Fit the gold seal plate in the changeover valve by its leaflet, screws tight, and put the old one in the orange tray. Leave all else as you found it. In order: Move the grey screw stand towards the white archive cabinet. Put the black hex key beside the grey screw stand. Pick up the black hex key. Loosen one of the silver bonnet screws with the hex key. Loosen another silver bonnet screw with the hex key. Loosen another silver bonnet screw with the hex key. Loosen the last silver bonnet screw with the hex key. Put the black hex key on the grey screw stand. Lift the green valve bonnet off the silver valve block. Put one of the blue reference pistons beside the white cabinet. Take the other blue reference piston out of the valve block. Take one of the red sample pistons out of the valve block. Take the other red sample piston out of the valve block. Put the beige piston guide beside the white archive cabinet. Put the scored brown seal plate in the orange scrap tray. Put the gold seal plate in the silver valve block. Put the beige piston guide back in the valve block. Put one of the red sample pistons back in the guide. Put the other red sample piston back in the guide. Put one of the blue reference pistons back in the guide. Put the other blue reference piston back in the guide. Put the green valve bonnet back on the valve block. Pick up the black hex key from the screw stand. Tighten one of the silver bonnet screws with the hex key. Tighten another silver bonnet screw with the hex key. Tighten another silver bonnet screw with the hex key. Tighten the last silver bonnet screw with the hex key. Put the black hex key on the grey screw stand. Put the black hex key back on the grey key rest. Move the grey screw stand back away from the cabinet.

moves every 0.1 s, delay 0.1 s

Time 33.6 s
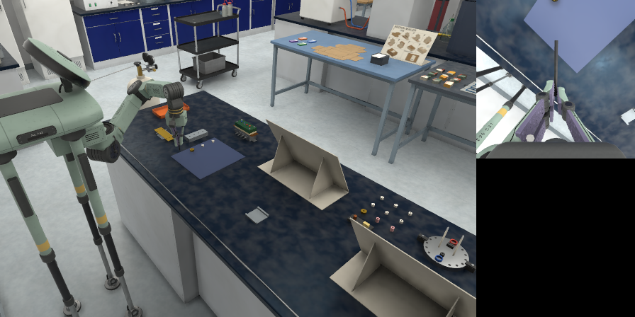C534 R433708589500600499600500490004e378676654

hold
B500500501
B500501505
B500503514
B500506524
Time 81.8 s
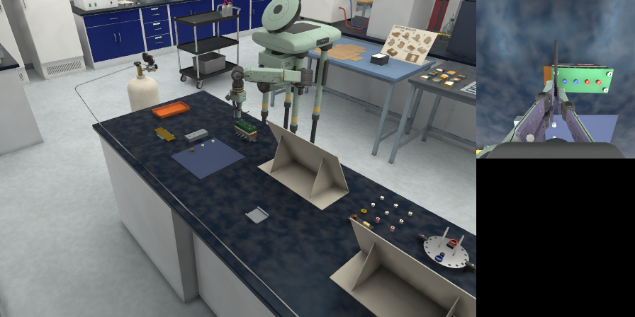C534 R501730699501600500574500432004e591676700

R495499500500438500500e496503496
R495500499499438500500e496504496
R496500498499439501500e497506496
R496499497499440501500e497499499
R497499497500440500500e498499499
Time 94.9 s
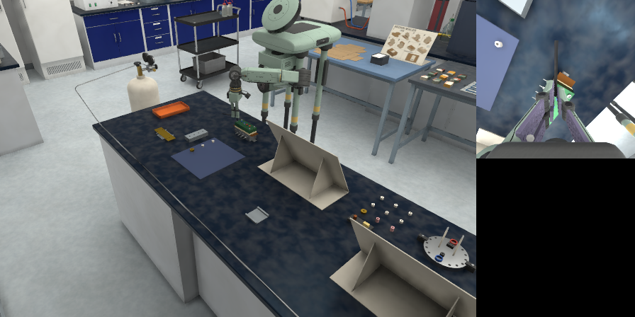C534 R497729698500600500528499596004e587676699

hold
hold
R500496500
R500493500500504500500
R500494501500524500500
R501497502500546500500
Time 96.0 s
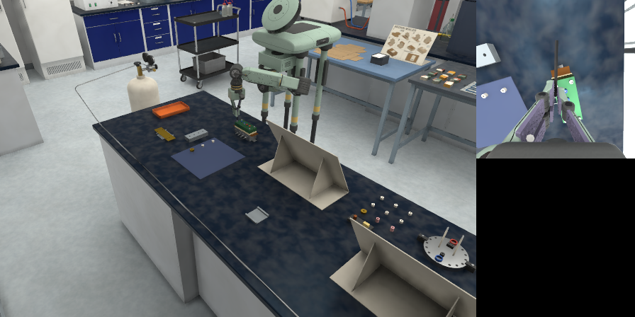C534 R499727699500600500595500532004e587685695

R514500493500557500500e512509503
R515501491500557500500e512512503
R516500490500556500500e511513503
R516500489500556500500e512512504
R516500488500556500500e512510505
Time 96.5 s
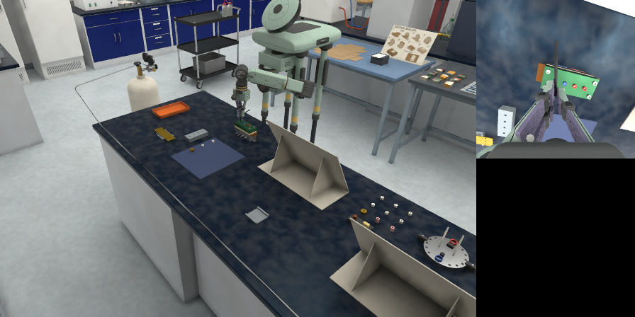C534 R507727695500600500574500433004e594691697

R517500487499557500500e513506507
R516500486499557500500e514498510
R515500486500556500500e513490512
R514500487500556500500e512493511
R512499488500555500500e511485513
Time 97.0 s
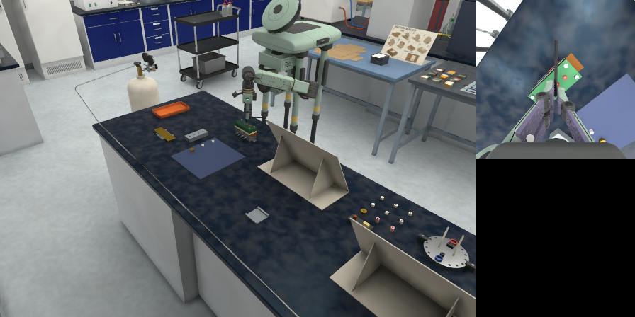C534 R515727688500600500481500402004e601692701

R511500489499556500500e509486512
R509500490499557500500e507485511
R507500491500558500500e504491507
R504499493500558500500e502492505
R501500496500559500500e501497502
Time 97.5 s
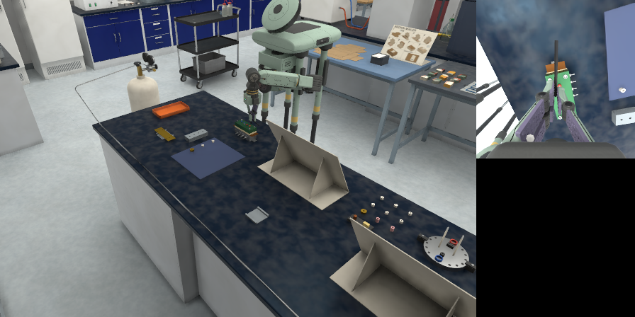C534 R520727682500600500406500466004e605686707

R499501499499559500500e499498500
R498502500500559500500e498508495
R497502502500560500500e498503497
R497503502500559500500e498506496
R498502502499549500500
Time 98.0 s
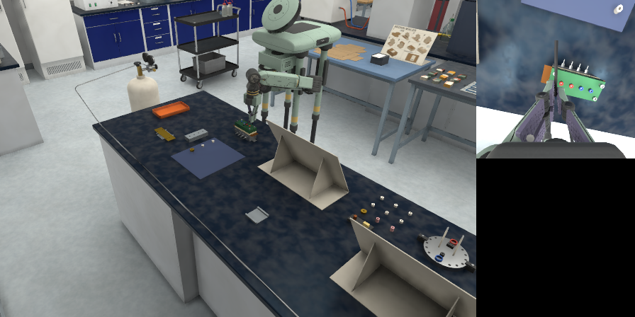C534 R520727682500600500425500567004e605686706

R499502501500525500500
hold
hold
hold
hold
R504500500500501500500
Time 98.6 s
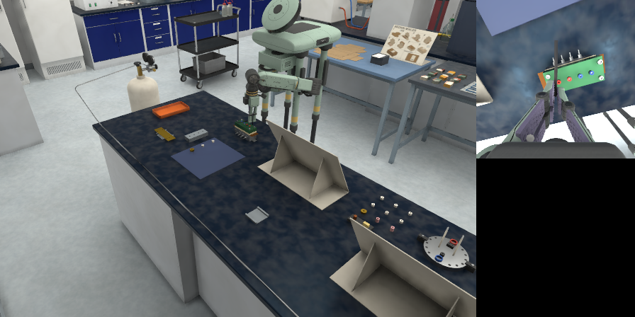C534 R519728682500600500461500592004e604689704

R508500499
R507501498
R504503499
R502505500
R501506500500498500500
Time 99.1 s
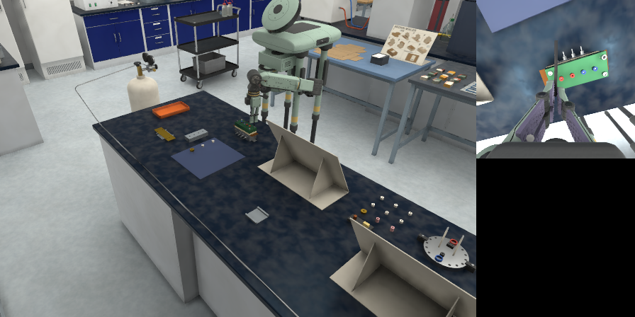C534 R522729682500600500462500593004e606691706

R500504499500488500500
R501503499500476500500
R501503499500470500500
R501503499500468500500e502486507
R502501499500469500500
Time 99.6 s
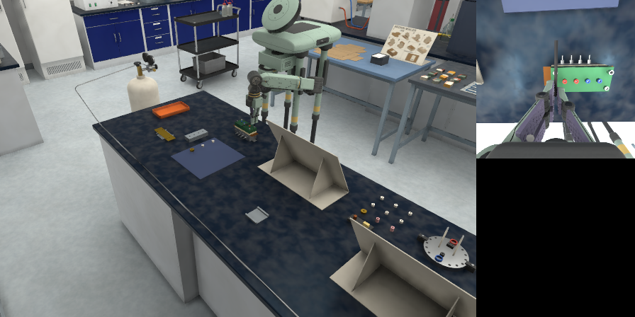C534 R522730681500600500434500575004e607689707

R502500499500468500500
R502500499501469500500
R502500500500470500500
R502500500500469500500e501486508
R502500500500471499500
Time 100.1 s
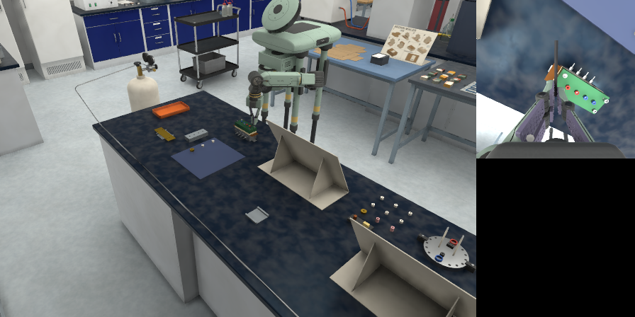C534 R523730681500600499404500527004e608682711

R501500500501482499500
R500500501500494500500
R500500501
hold
R500500500501498500500
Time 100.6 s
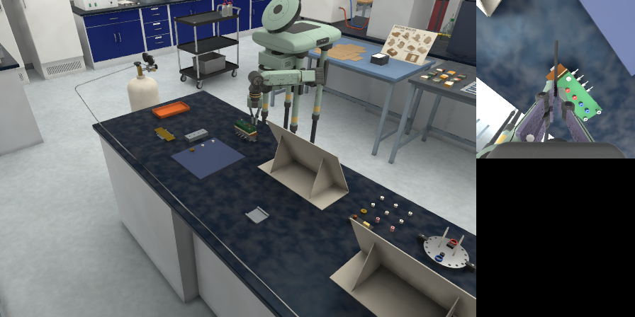C534 R524730681500600499400500505004e608678713

R501500500501487500500
R502500501500473500500e501502500
R503500501500458500500e502500502
R503500502500449500500e503502502
R503500503501443500500e503502502
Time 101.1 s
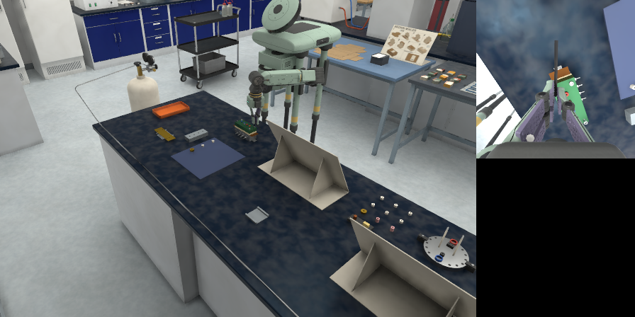C534 R525730681500600500408500460004e609678713

R502500503500443500500e502500502
R502500504501443500500e502502501
R501500504500443500500e501498502
R500500504500444500500e502501501
R499500504500442500500e501499501
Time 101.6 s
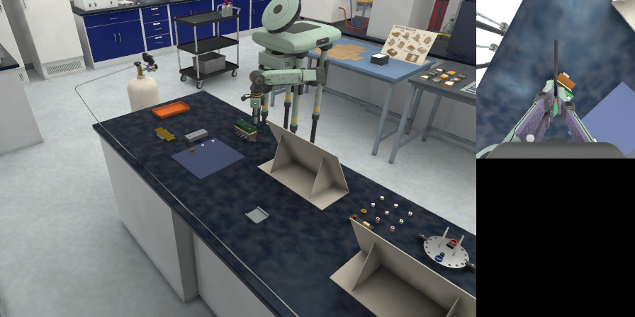C534 R526730682500600499490499401004e610678715

R498500504501443501500e500500500
R498500503501442501500e500502499
R497500503500442500500e499498500
R496500502500443500500e498500498
R496500502500444500500e498503496
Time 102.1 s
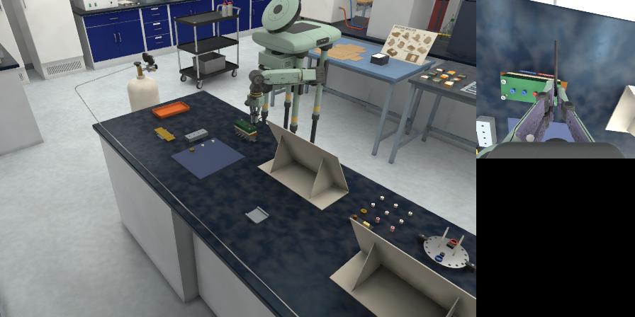C534 R525730684501600500581499442004e610677715

R496500501500443501500e498501498
R496500500500442501500e498502497
R496500499500441500500e497498498
R496500498500442500500e497500497
R497500498500443500500e498505495
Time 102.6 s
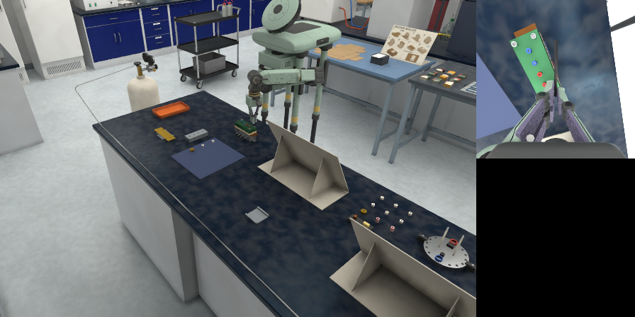C534 R523730684501600500591499542004e608677713

R498500497500443500500e499501498
R498500497500445501500e498491503
R499500497499456500500e499497501
R499499498499470500500e499503498
R500497499500487500500
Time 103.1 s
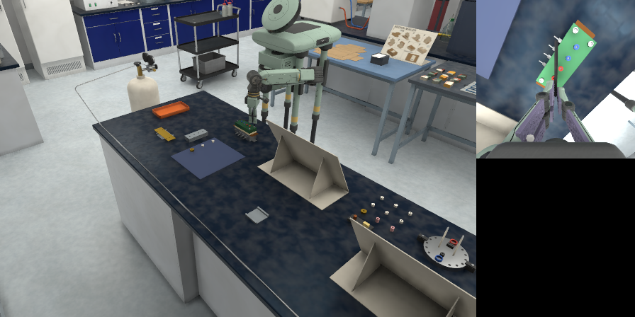C534 R522730683500600500523500597004e607676713

R500494500500502500500
R501495502500526500500
R501499503500546500500e502514494
R501501503500556500500
R502500503500558500500
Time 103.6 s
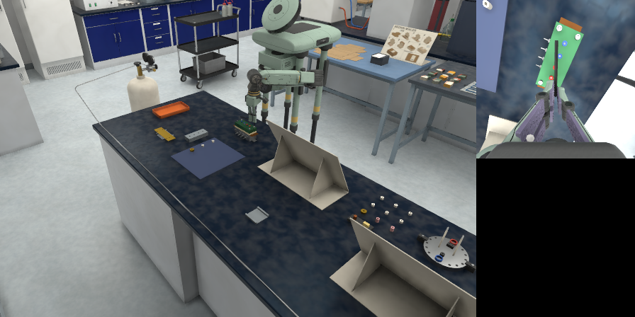C534 R522729683500600500557500582004e607680711

R503500502500559500500e502512497
R504500502500558499500e502502501
R504500501500558500500e503499503
R504500500500558500500e503498504
R504500499500558500500e502502502
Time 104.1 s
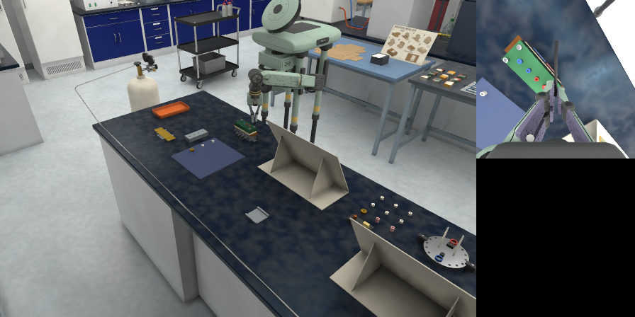C534 R524729684500600500599500489004e609686710

R503500499500558500500e502499503
R503500498500558500500e502502501
R503500497500558500500e501499501
R501500496500559500500e500499500
R501500496500557500500e498500499
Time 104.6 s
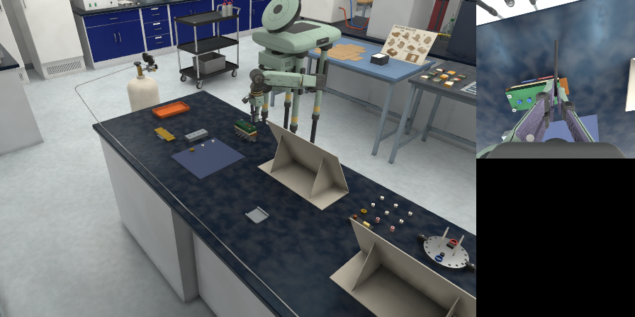C534 R526729683500600500538500408004e610686711

R500500497500558500500e499499500
R500500496500559500500e498501498
R499500496500558500500e498497499
R498500497500558500500e497501497
R497500498500558500500e497499498
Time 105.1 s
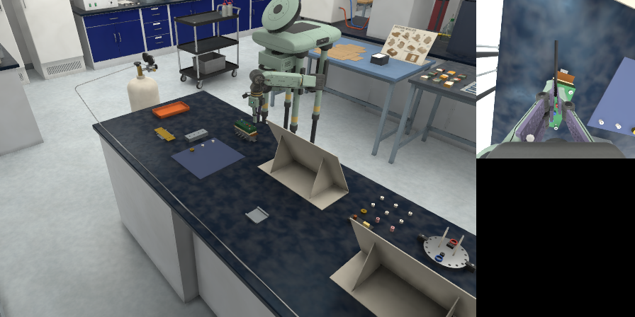C534 R525729681500600500437500422004e609686710

R497500498500558500500e497501497
R497500498500559500500e497498498
R496500499500558500500e498501497
R496500501500558500500e497498498
R496499501500556500500e497506495
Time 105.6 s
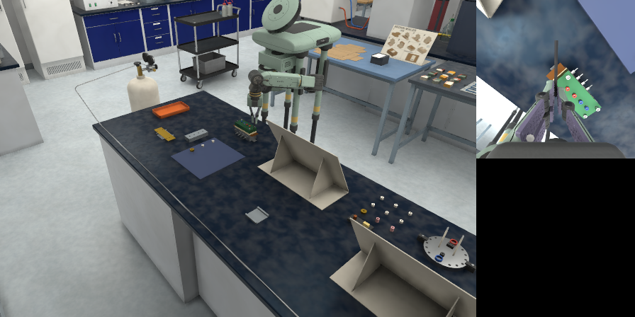C534 R524729681500600500402500517004e608686709

R497499501500544500500e497511493
R498501501500529500500e499505497
R499504501500515500500e501493503
R500506501500506500500e502491505
R501504500e502495504
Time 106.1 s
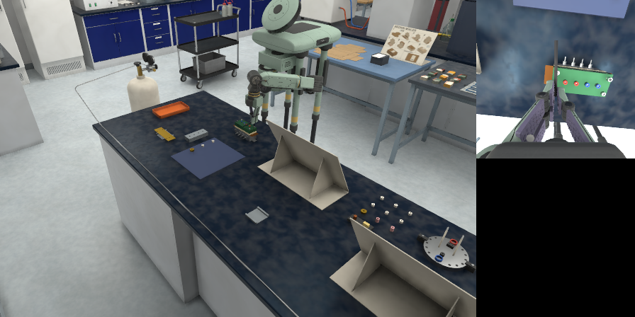C534 R523730681500600500428500570004e607686708

hold
hold
hold
R501500500500486500500
R502500499500471500500
R503500499500455500500
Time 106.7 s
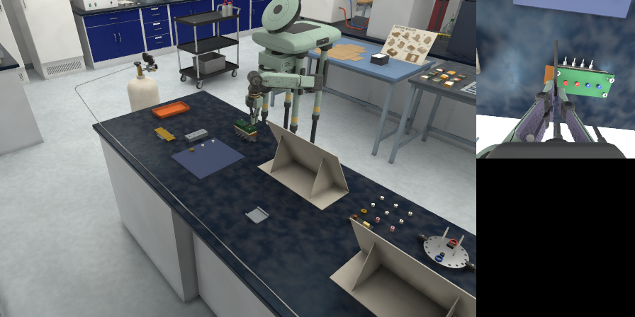C534 R523730681500600500423500564004e607685709

R504500499500445500500
R504500500500440500500e502486509
R504500501500439499500e501492505
R503500502501438499500e502497503
R503500503501438500500e503504501
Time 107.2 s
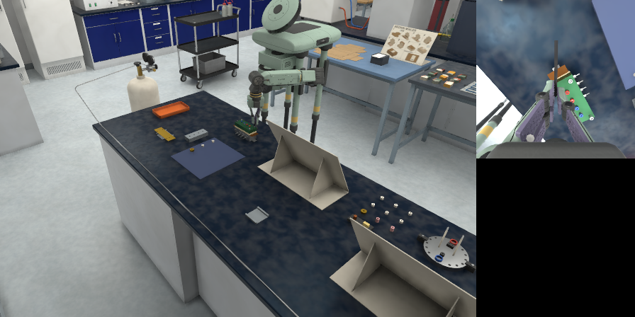C534 R524730681500600499404500474004e608678713

R502500503500439500500e503498504
R502500504500439500500e502498503
R501500504500439500500e502496504
R500500504500440500500e502499502
R499500504500440500500e501503499
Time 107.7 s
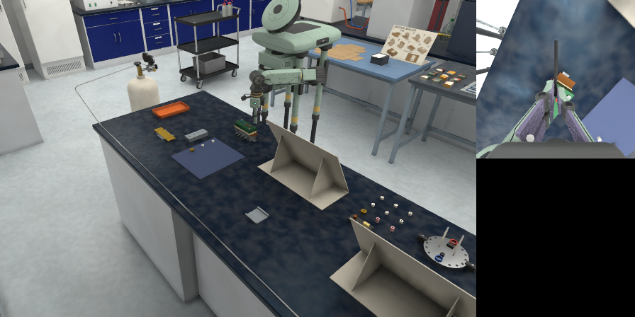C534 R526730682500600499483500401004e610677715

R498500504500438501500e500498501
R497500503500438501500e499499500
R496500502500439501500e499503497
R496500502500439500500e498501497
R496500501500439501500e498502497
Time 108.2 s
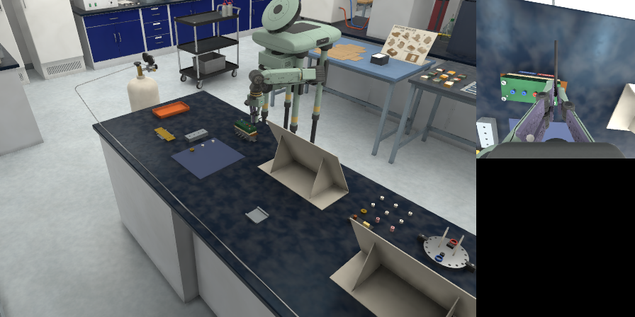C534 R525730684501600500581499441004e609677715

R496500500500439501500e498505496
R496500499500439501500e497502496
R496500498500439500500e497501496
R496500497500439500500e497504495
R497500497500440500500e497497499
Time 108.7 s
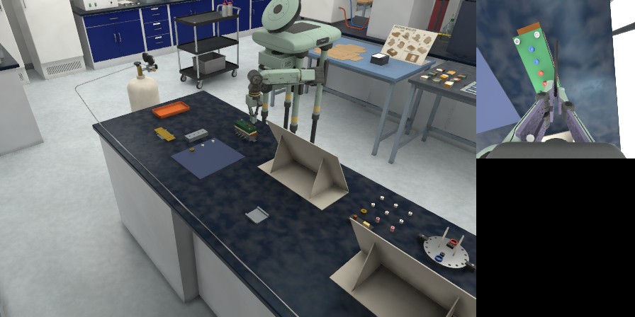C534 R523730684500600500588500548004e608677713

R498500496499442500500e498498499
R499500497499453500500e499498500
R500499498500470500500
R500497499
R500494500499502500500
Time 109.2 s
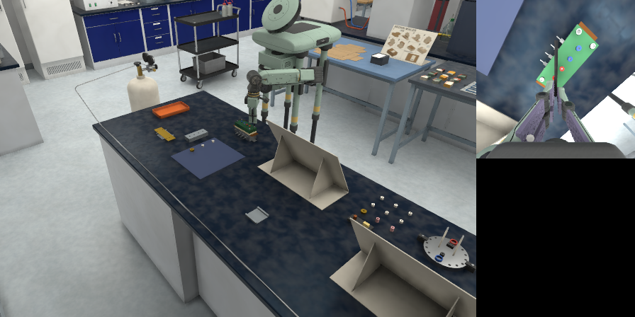C534 R522730683500600500518500598004e607676713

R501495502499526500500
R501499503500547500500
R501500503501556500500e502521491
R502500503500558500500
R503500502500559500500e502515495
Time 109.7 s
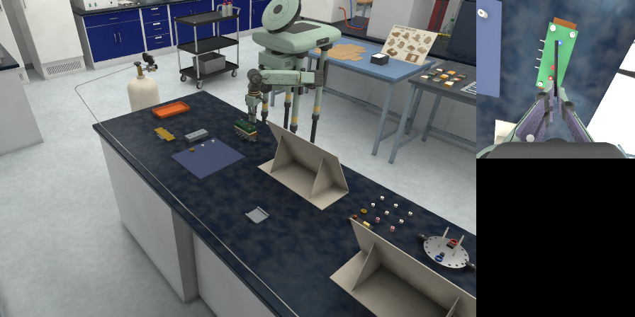C534 R522728684500600500566500575004e608682710

R504501502500558499500e502508498
R504500501500558499500e502500502
R503500500500558500500e504503502
R503500499500559500500e503499503
R504500499500558500500e503495505
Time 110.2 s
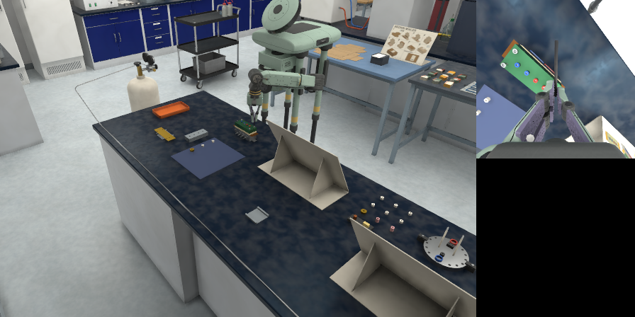C534 R524728684500600500598500479004e609686710

R503500498500557500500e503499503
R502500497500558500500e502499502
R502500496500558500500e500501500
R501500497500558500500e499499500
R500500497500558500500e499505497
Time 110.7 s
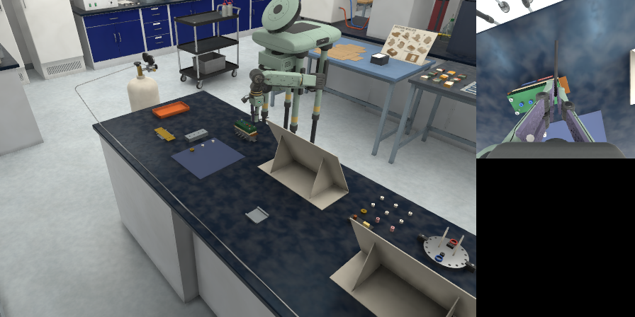C534 R526729683500600500528500404004e610685711

R500500496500558500500e498501498
R499500496500559500500e498498499
R498499497500559500500e497498498
R497500497500559500500e497498498
R497500498500558500500e497501497
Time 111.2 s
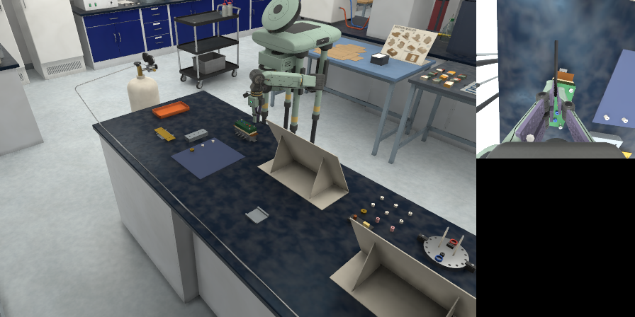C534 R525728681500600500429500429004e609686710

R497500499500558500500e497498498
R496500499500558500500e497502496
R496500500500558500500e497500497
R496500501499555500500e497502497
R498500501499544500500e497505496
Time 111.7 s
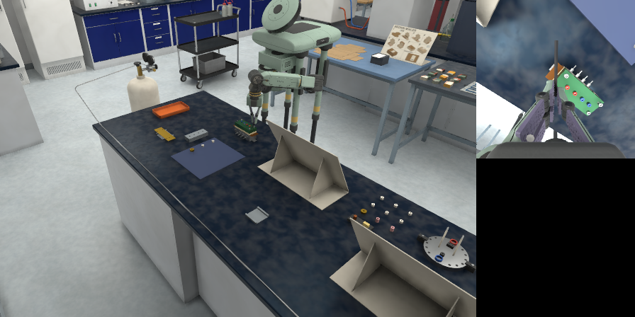C534 R523729681500600500404500528004e607686708

R499501501500530500500
R499503501501515500500
R499506501500505500500
R500505500
R500502500500500500500
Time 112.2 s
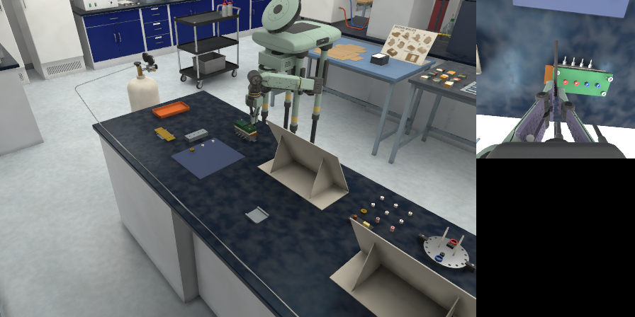C534 R523730681500600500428500569004e607689707

hold
hold
R501500499500486500500
R502500499500471500500
R503500499500456500500
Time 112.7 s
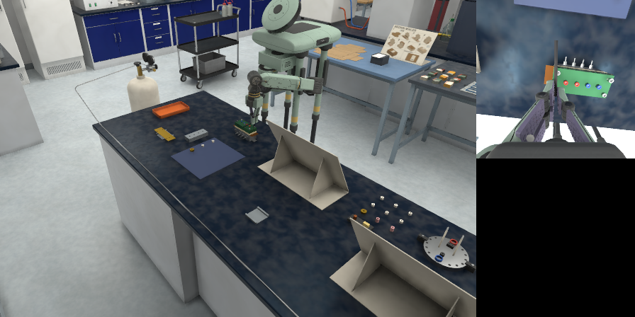C534 R523730681500600500423500564004e607688707

R504500499500445500500e503475514
R504500500500441500500
R504500501500440499500e502483510
R503500502500440499500e501490506
R503500503500438500500e502498503
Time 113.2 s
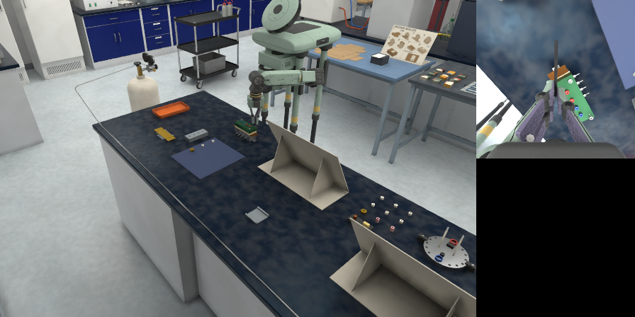C534 R524730681500600500403500474004e609678713

R502500503500439500500e503498504
R502500504501439500500e503500503
R501500504501439500500e502499502
R500500504500439500500e501497503
R499500504500440500500e500499501
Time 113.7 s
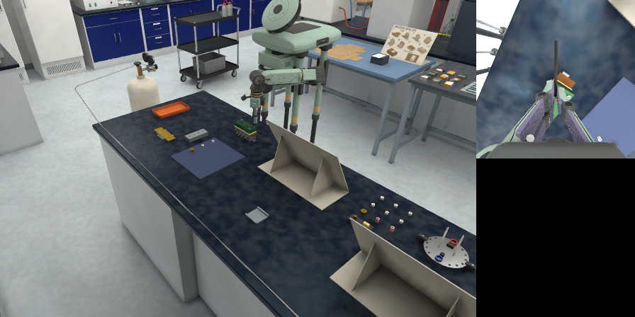C534 R526730682500600500483500401004e610677715

R498500504500439500500e500500500
R497500503500438501500e500501499
R496500503500440501500e500503498
R496499502500440500500e499504496
R495499501500438500500e498501497
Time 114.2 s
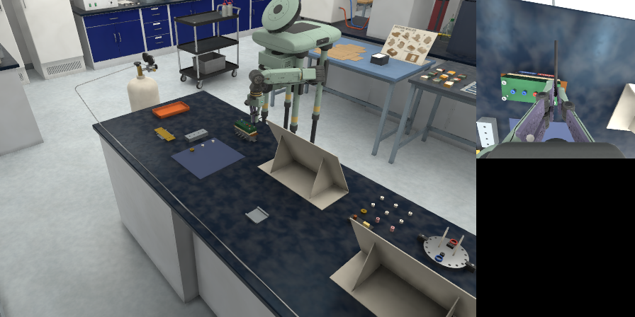C534 R525730684500600500580500440004e609676715

R495499500500438500500e498502496
R496499499499439501500e498500498
R496500498499440501500e499501498
R497500497500438500500e498503496
R497500496500439500500e498503496
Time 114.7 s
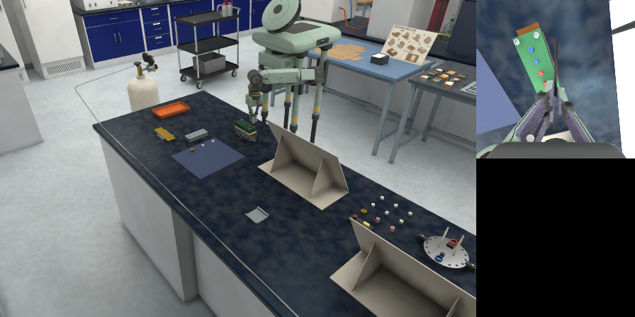C534 R523730684500600500589500546004e608677713

R498500496499441500500e498500498
R499500497499453500500e499494502
R500499498500470500500
R500497499
R500494500499502500500
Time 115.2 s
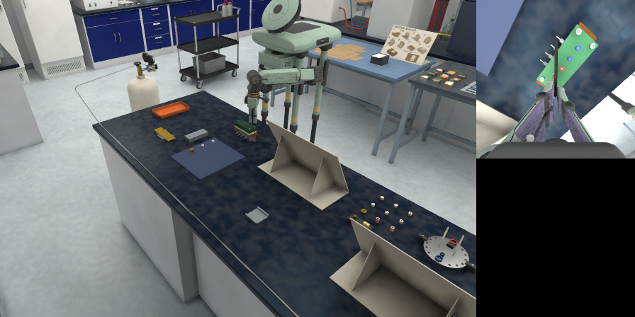C534 R522730683500600500518500598004e607675713

R500495502499526500500
R501499503500546500500
R502501503501556500500e503521492
R502500503500558500500
R503500503500559500500
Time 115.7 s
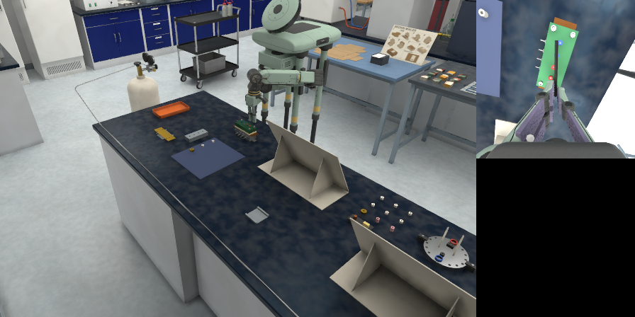C534 R522728683500600500565500576004e608681711

R504500502500559500500e501510497
R504500501500559499500e503496504
R504500500500558500500e502498503
R503500499500558500500e503499503
R503500498500559500500e502500502
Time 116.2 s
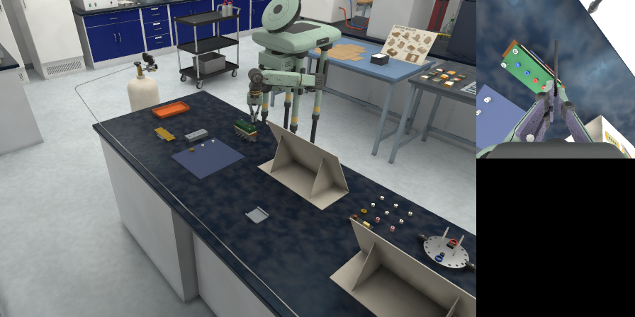C534 R524728684500600500598500479004e609685710

R503500498500557500500e502500502
R503500497500557500500e502500502
R502500497500559500500e500501500
R501500497500558500500e500498501
R500500496500558500500e499501499
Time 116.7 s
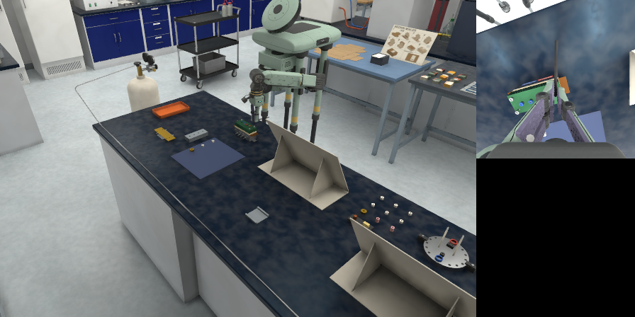C534 R526728683500600500528500404004e610686711

R499500496500558500500e498498499
R498500496500558500500e497503496
R498500497500558500500e497500497
R498500498500558500500e498500498
R497500498500558500500e497498498
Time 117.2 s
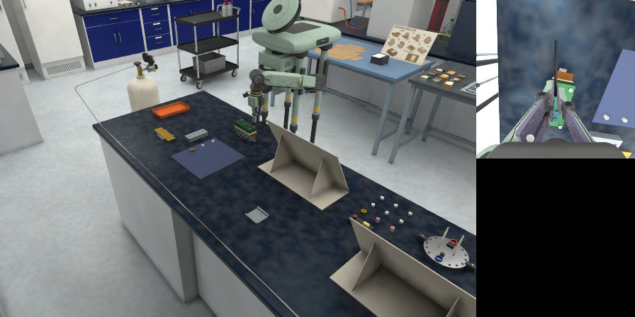C534 R525728681500600500429500429004e609686710

R496500498500559500500e497500497
R496500499500558500500e497500497
R497500500500559500500e498497499
R497500501500557500500e498500498
R497499501500543500500
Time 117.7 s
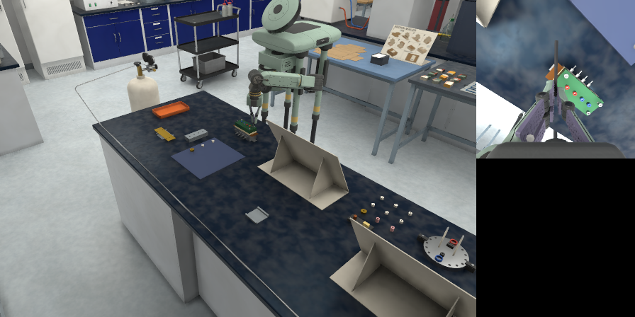C534 R523728681500600500404500529004e607685709

R498500501500530500500
R499503501500515500500
R500506501
R500505500500501500500
hold
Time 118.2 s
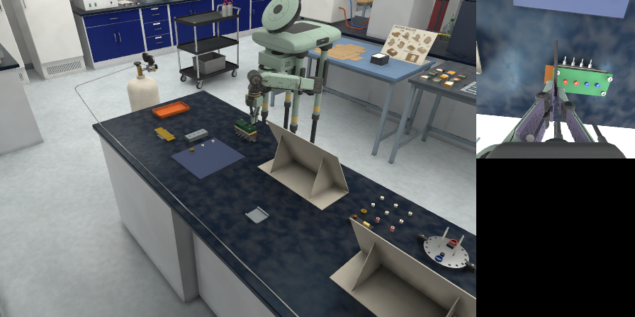C534 R523729681500600500428500569004e607689707

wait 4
R500501499
hold
hold
R501500499499487500500
R501500499499471500500
R503500498499455500500e503479511
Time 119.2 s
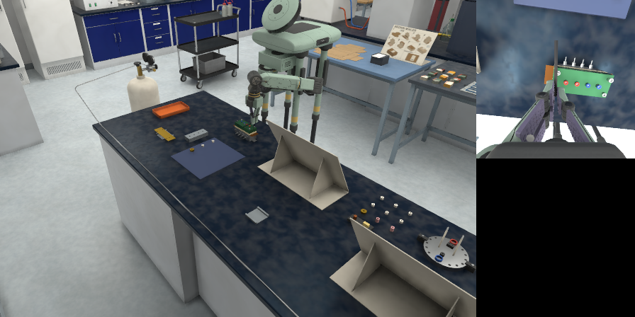C534 R523730681500600500423500564004e607688707

R503500499500445500500
R504500499500440500500
R504500500500439500500e503486510
R503500501499440500500e502492507
R503500502499439500500e502498504
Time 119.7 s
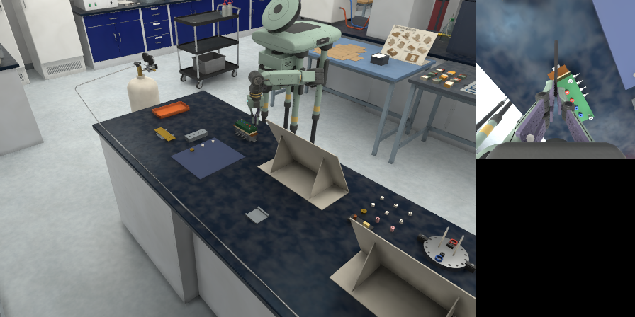C534 R524730681500600500404500473004e608678713

R502500503500438500500e503500503
R502500503500438500500e502498503
R501500503500439500500e502500502
R500500504500439500500e501496503
R498500504500438501500e501499502
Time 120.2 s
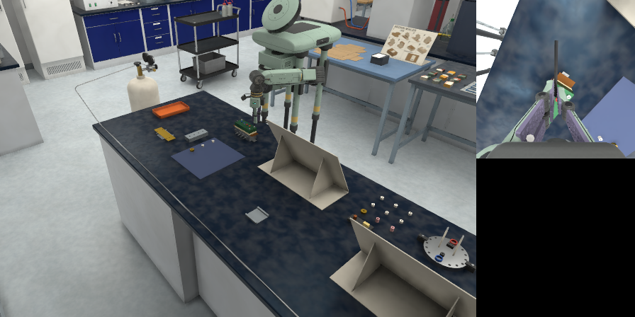C534 R526730682501600500482500402004e609677715

R498500503500440500500e500502499
R497500502500439501500e499499500
R496500502500439501500e499500499
R495500501499439500500e498501497
R495500500499440500500e497499498
